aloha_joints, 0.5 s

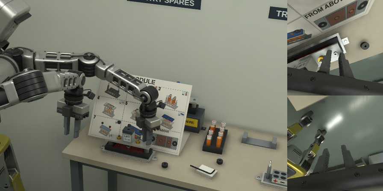R joints 117 1 -111 96 -62 78 12, 348 27 196, -5 -17 -98, 95 -30 0, 32. L joints 88 20 -106 44 -80 77 -113, 602 211 83, 0 0 -100, 69 -72 0, 19. Torso joints 477. Base. Camera 842 -1295 1078, -15 88 -46, 98 18 3
[1.529, 0.347, -1.846, 0.775, -1.389, 1.340, -1.964, 0.18, 2.035, 0.013, -1.941, 1.679, -1.073, 1.369, 0.213, 0.29, 0.477, 0.000, 0.000, 0.000]

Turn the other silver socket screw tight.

[1.708, 0.460, -1.909, 1.022, -1.320, 1.407, -1.227, 0.18, 2.036, 0.014, -1.940, 1.678, -1.072, 1.371, 0.212, 0.29, 0.477, 0.000, 0.000, 0.000]
